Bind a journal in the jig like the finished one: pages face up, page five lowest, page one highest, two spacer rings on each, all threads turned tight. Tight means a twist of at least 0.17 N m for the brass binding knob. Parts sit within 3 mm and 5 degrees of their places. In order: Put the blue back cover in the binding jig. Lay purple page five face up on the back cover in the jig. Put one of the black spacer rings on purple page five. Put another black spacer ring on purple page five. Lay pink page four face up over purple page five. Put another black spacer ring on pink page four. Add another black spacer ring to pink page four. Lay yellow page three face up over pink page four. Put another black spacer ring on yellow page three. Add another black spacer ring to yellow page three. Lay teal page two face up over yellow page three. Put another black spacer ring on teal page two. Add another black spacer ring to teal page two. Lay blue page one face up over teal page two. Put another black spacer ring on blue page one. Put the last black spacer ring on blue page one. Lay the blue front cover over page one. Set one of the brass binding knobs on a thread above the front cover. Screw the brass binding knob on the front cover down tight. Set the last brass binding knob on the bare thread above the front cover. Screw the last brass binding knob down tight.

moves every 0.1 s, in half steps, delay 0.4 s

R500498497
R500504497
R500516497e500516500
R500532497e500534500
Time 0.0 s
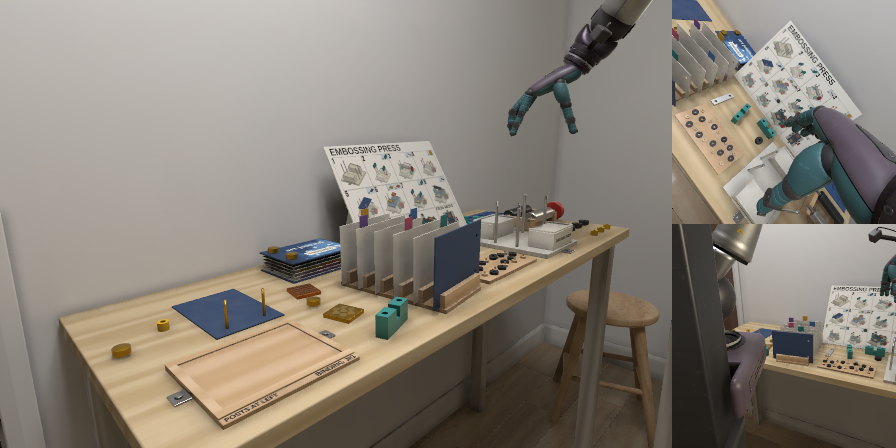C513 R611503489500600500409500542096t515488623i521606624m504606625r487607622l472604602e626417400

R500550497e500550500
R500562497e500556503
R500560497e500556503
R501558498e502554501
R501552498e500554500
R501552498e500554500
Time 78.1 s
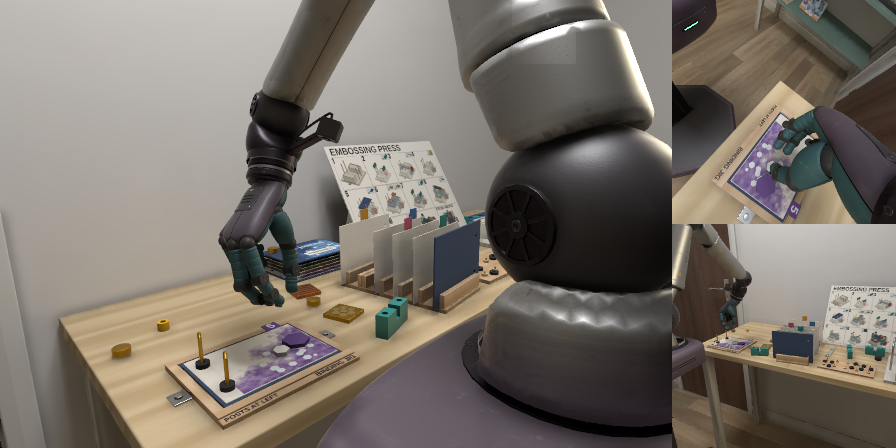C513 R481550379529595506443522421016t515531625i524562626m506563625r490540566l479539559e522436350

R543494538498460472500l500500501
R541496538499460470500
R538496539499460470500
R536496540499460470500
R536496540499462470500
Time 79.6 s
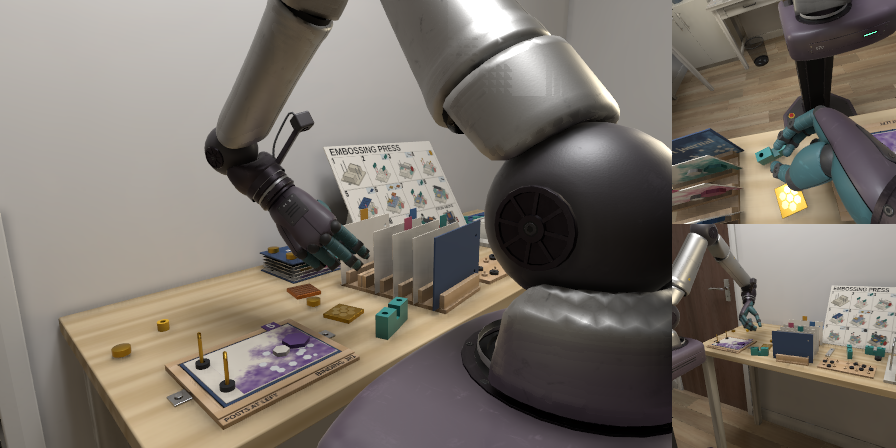C513 R505546406560567543540522411013t515532624i524561625m506560625r490540566l478539560e506448362

R535496542495464469500
R535500542495468475500
R534508540497478482500
R528510532499488489500
R517508518
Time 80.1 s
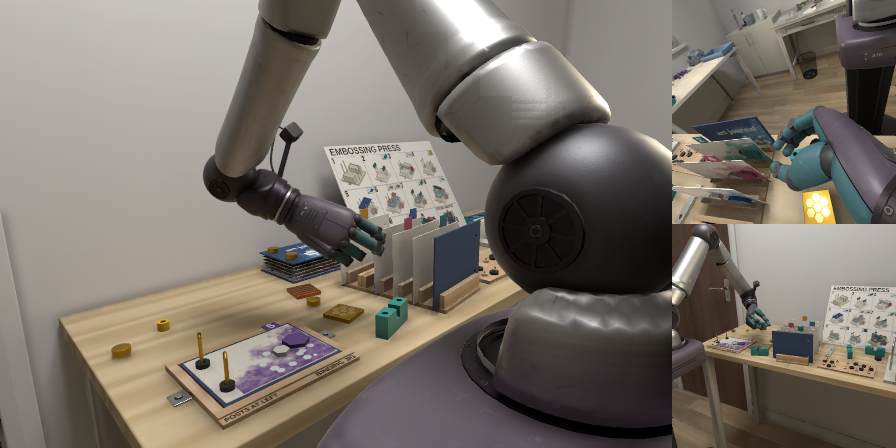C513 R512544415560555558566507425013t515532624i524561625m506560625r490540566l478539560e501452363

hold
hold
R503500499
hold
hold
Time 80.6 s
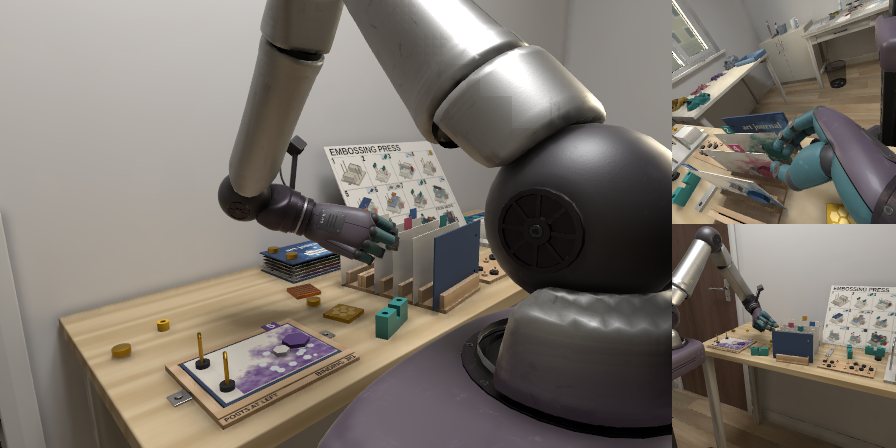C513 R517546423558550564575498434013t515532624i524561625m506560625r490540566l478539560e499455365

hold
R508506507
R516514517499498502500
R521520525
R525522527
R523520526
R523516522
R516512515
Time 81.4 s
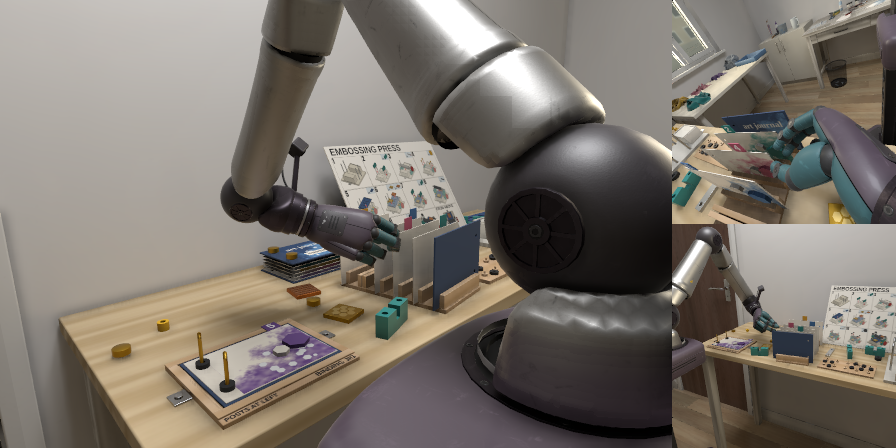C513 R518547424558550565575498434013t515532624i524561625m506560625r490540566l478539560e499455366

hold
hold
hold
hold
Rt500505500i500497501m500495500
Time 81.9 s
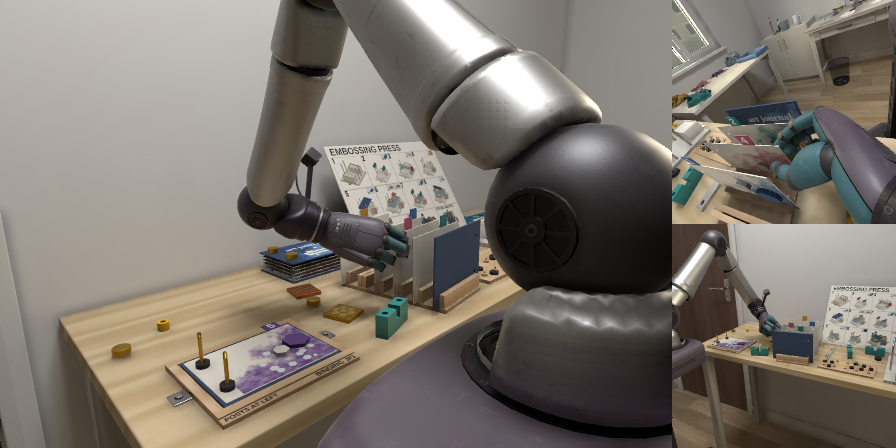C513 R522551429557550565576498435013t515532624i524561625m506560625r490540566l478539560e500458370

hold
Rt500505500i500495500m500495500
Rt500504500i500493500m500495500
Rt499504500i500494500m500495500
Rt499504500i500495499m500500499
R500486500t500503499i499496498m500497498
R500464500t501511495i498493497m500493496r500501498l501500498
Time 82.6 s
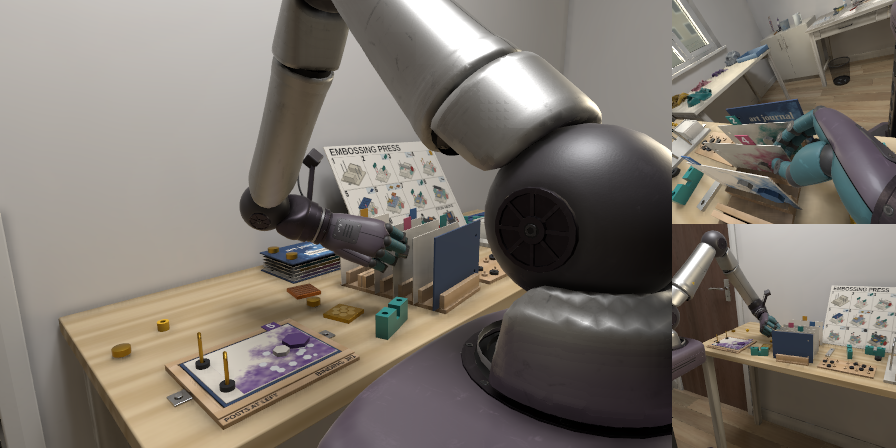C513 R522551429557550565576498435004t516537624i524558626m506556626r490540566l478539560e500458370

R500436500502500501500t503519492i497489496m499489495r500500497
R501416498t503522490i497488495m499489494r500500497l501500497
R501402496507502498500m499490495r500500497
R504390495518506497500r500500497l501500497
R504396493529510494500r500500497
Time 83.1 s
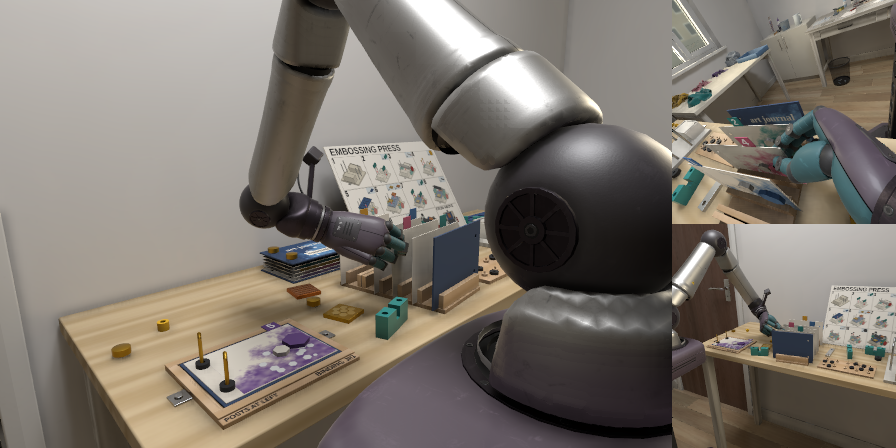C513 R522549429557550565576498435000t515540624i524553626m506553625r490540566l479539559e501457369

R505412489537514495500i496490496r500500497l500500498
R505436489542518494500r500501497l500500498
R505456489544520495500
R505470489545520495500t504521491r500501498l500501498
R506478487545520497500
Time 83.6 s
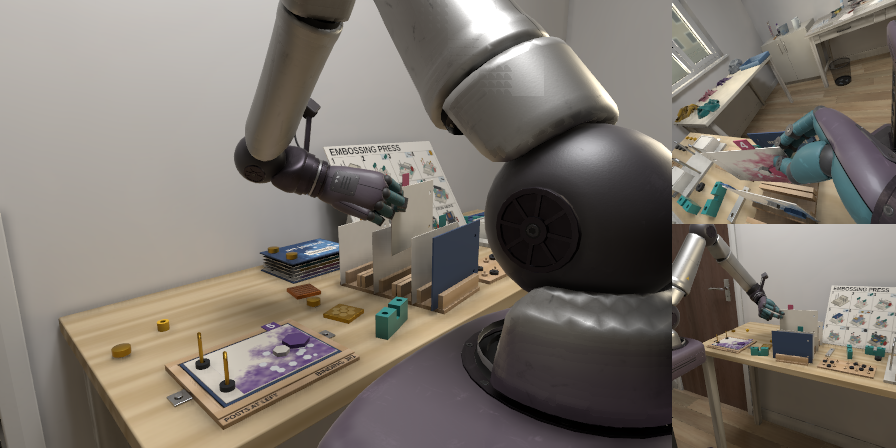C513 R523529429559544567574503433000t515541624i525551625m507552625r490540561l479539555e505448360

R506484487544522499500
R505488489544522501500r500501499l500501499
R505492489543522503500
R504494489541522502500
R504496489541524504500r499501499
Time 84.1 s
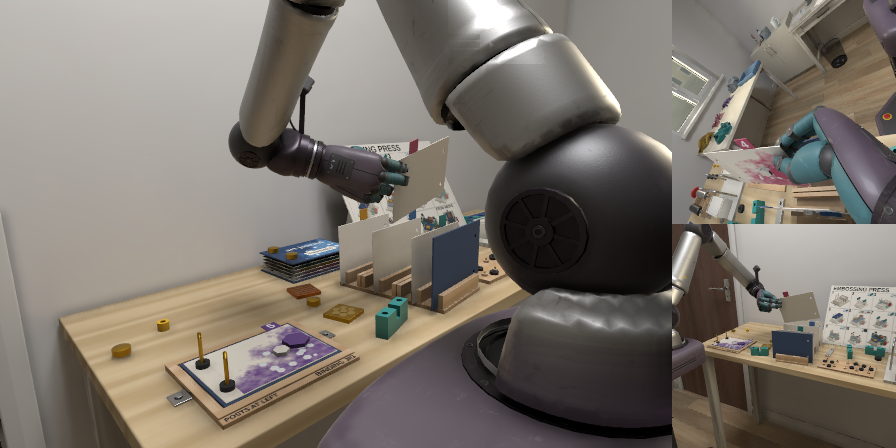C513 R524518427571518568564525427000t515541624i523552626m506552625r490541557l479540552e503447357

R503498490540526506500
R503500490541526509500
R503502490541526509500
R502504488539526510500
R500504487538526512500
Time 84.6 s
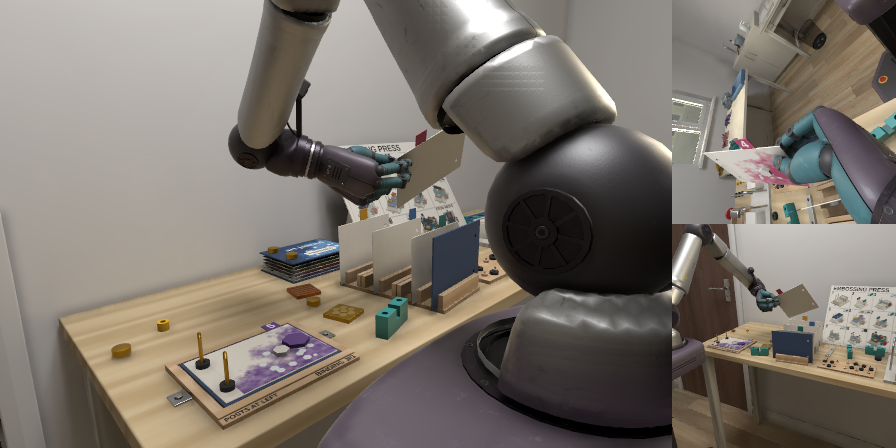C513 R525516424580502560552546428000t515541624i523552626m506552625r490542556l478541551e501448357

R500504487538528512500
R499504489538528512500
R497506489536528513500
R494508486536528513500
R492508485534530513500
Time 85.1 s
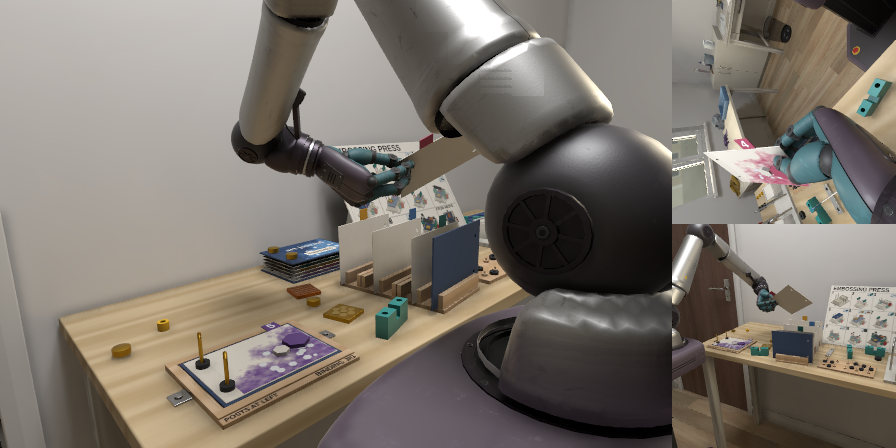C513 R525516421590492542535569437000t515541624i523552626m506552625r490542556l478541551e500449358

R490510484534532513500
R486512483532534512500
R483514480532534512500
R477516478530536511500
R472520477531536509500
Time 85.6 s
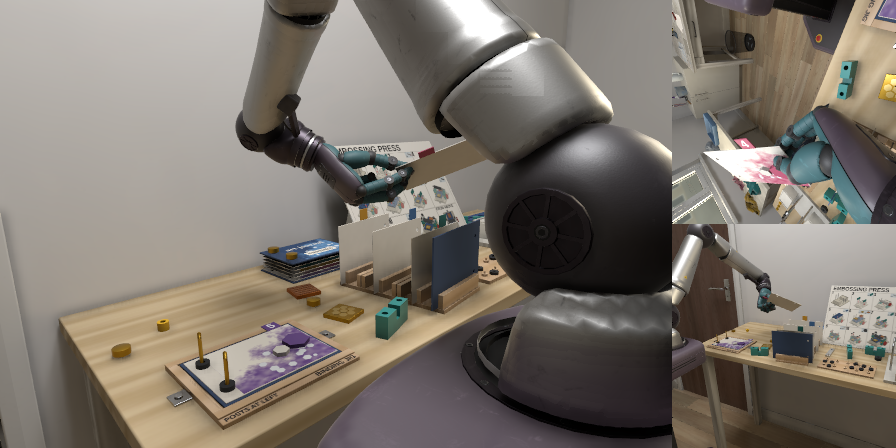C513 R524518418598492520516586452000t515541624i523552626m506552625r490542556l478541551e500450359

R466524475529538507500
R462528474526540504500
R458532474524542503500
R455536476524542503500
R457540476522542503500m499491496r500501500
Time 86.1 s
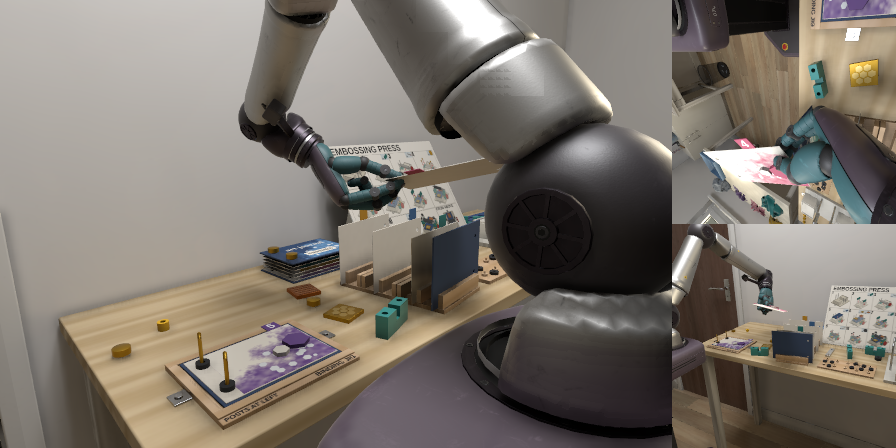C513 R520521413600499494499596471000t515541624i523552626m506552625r490542556l478541551e500450359

R457540476522544505500
R458540479519544506500
R460538481519544506500
R463536484517546507500
R466534487513546506500
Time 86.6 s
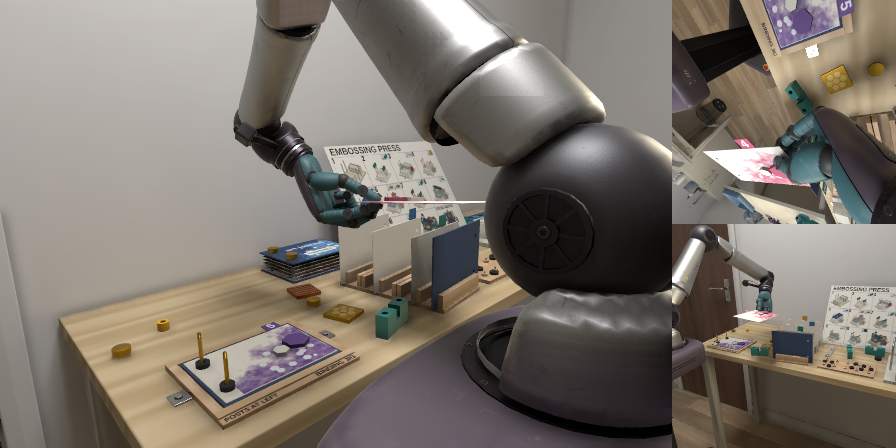C513 R511528407594505465491599491000t515541624i523552626m506552625r490543556l478541551e496453361

R468530490510546507500
R469528491508548507500
R473526494506548506500
R475524494505548504500
R476520497501548503500
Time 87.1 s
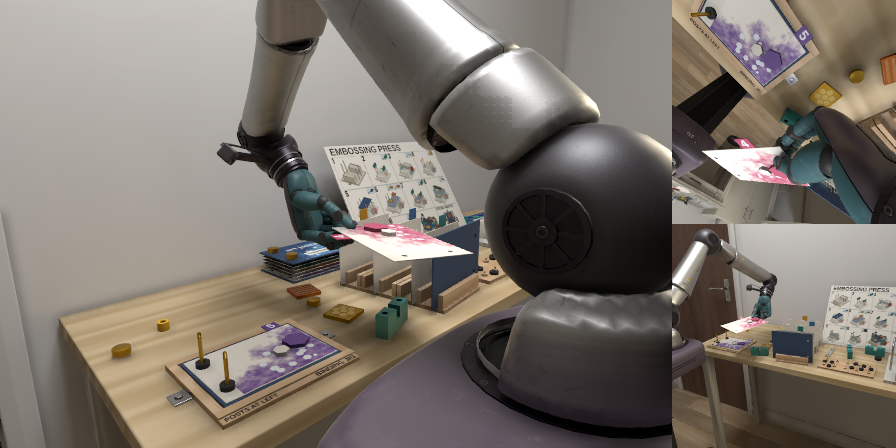C513 R501537402577515438487599508000t515541624i523552626m506552625r490543556l478541551e495457364

R478518497499548502500
R480516498497548501500
R482514497497548501500
R482514497498548499500
R482512497496550499500
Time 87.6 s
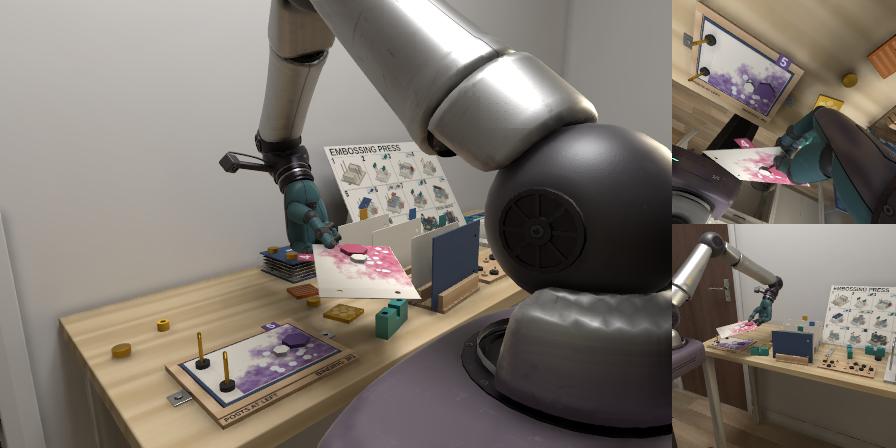C513 R494543400551521416488598517000t515541624i523552626m506552625r490543556l478541551e496459368

R484512499495548496500
R484512499493548496500
R484512499494548494500
R484512497492548493500
R484512497492546491500
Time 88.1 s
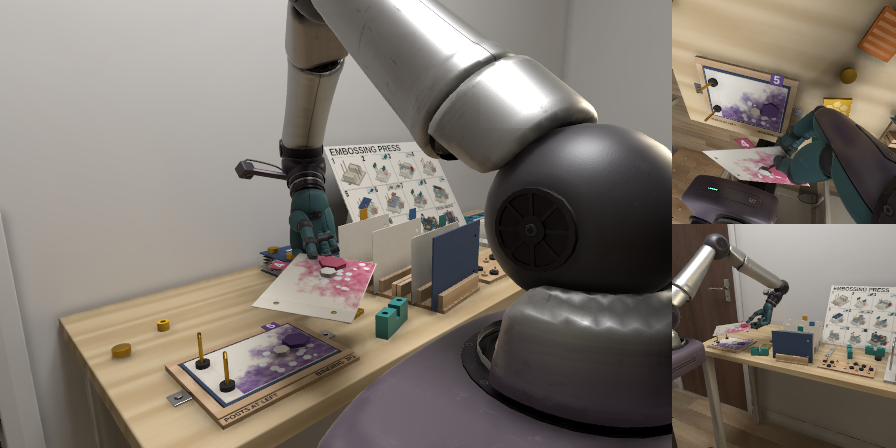C513 R488546399519519404494598518000t515541624i523552626m506552625r490543556l478541551e499461372

R486514498492542491500
R490520499494534492500
R494528498495524494500
R499528497
R499520497
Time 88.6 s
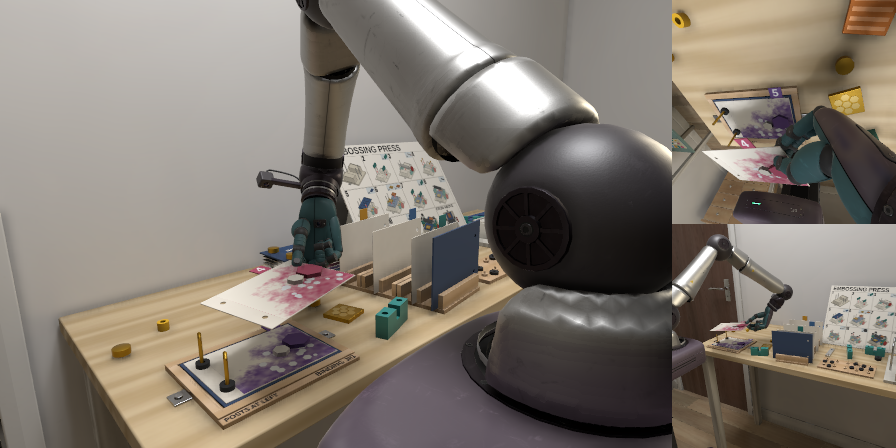C513 R483549399485514402504599513000t515541624i523552626m506552625r490543556l478541551e501462374

hold
R501502498
hold
hold
hold
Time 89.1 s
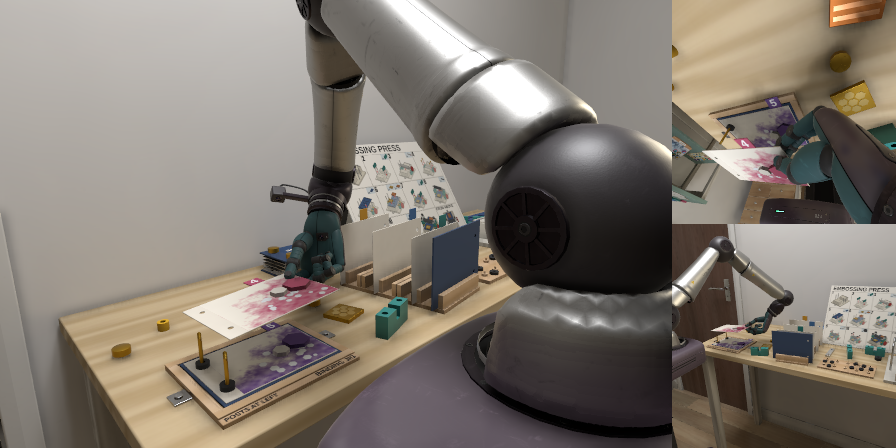C513 R481554399470511405510599509000t515541624i523552626m506552625r490543556l478541551e502464376

R499506497504504499500
R499514496509506499500
R497520495509506497500
R497522495508506496500
R499520497508504496500
R501518496508502496500
R501516496509500492500
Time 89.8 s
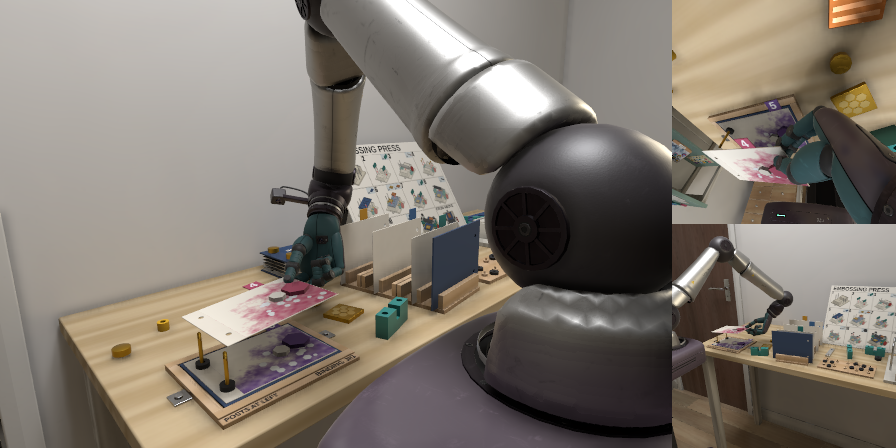C513 R480555399468513406510599511000t515541624i523552626m506552625r490543556l478541551e501463376

R499516496509500490500
R497516497510500488500
R497516497510500488500
hold
hold
